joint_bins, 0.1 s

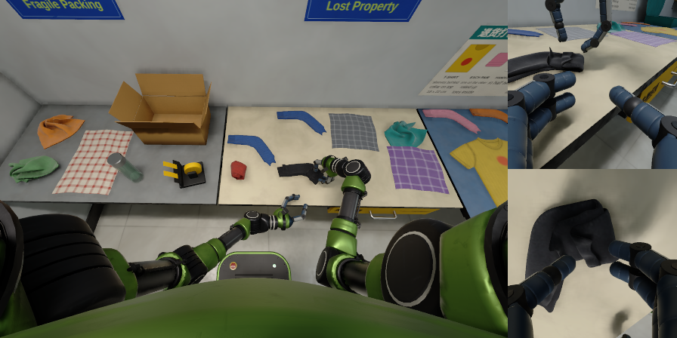R joints 24 -1 94 46 -66 115, 518 -308 862, 17 11 -98, -83 -52 -20, 32, tips 0 -25 145, 12 24 146, -12 24 146. L joints -46 0 56 117 -51 -40, 384 -208 849, 65 -75 -9, -75 -66 0, 32, tips 0 25 145, 12 -24 146, -12 -24 147. Torso joints 725. Base. Head 0 62. Camera 97 -1 1712, 47 0 -88, 0 -100 0

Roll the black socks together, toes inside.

133 125 128 136 128 120 65 128 128 128 128 128 128 128 128 128 128 128 128 128 128 128 65 128 128 128 128 128 128 128 128 128 128 128 128 128 128 128
